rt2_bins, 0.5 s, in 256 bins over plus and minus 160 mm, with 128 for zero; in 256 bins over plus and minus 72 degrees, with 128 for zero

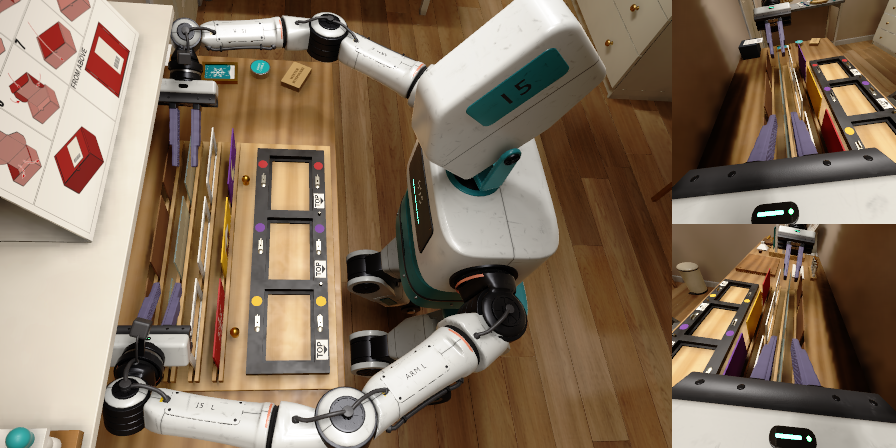R 612 -135 136, -1 85 -53, 100 1 0, 27. L 611 157 136, 1 -85 -53, -100 -1 0, 26. Base. Camera 400 493 1018, -10 -48 -87, -99 3 10

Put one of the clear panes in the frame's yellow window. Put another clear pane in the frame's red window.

0 128 128 105 129 129 127 202 128 129 105 128 128 128 203 128 128 128
